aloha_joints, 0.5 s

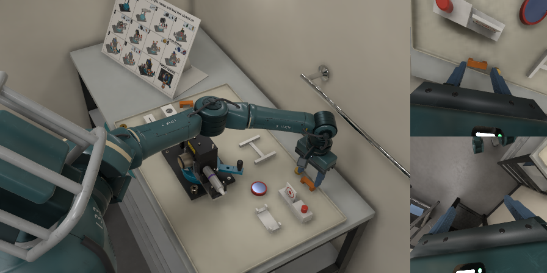R joints 132 48 -104 112 -58 96 -117, 371 -189 1168, 0 0 -100, 0 100 0, 110. L joints 78 52 -82 43 -93 84 -140, 540 527 900, -1 -1 -100, -76 65 0, 56. Torso joints 412. Base. Camera 410 -349 1935, -14 68 -72, 98 21 0
[1.355, 0.911, -1.439, 0.758, -1.628, 1.460, -2.438, 0.51, 2.296, 0.832, -1.808, 1.954, -1.012, 1.683, -2.047, 1.00, 0.412, 0.000, 0.000, 0.000]

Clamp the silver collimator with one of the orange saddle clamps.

[1.305, 0.884, -1.443, 0.730, -1.628, 1.405, -2.438, 0.51, 2.296, 0.833, -1.808, 1.954, -1.012, 1.683, -2.047, 1.00, 0.412, 0.000, 0.000, 0.000]
